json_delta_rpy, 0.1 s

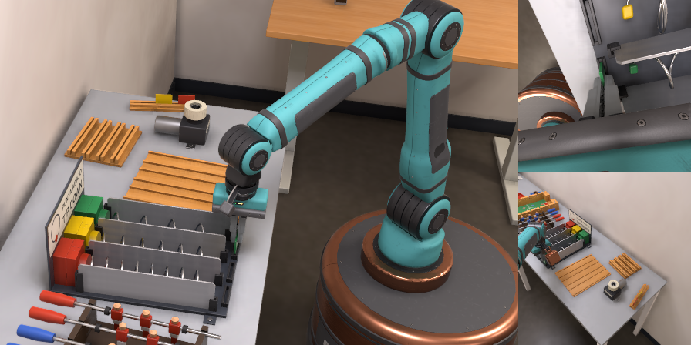R 416 563 853, 0 0 -100, 98 19 0, 3. Base. Camera 51 1907 2013, 20 -79 -58, -95 -30 9

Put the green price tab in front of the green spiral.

{"arm": {"position": {"x": 0.0, "y": -0.1, "z": -2.2}, "grip": 0.00}}
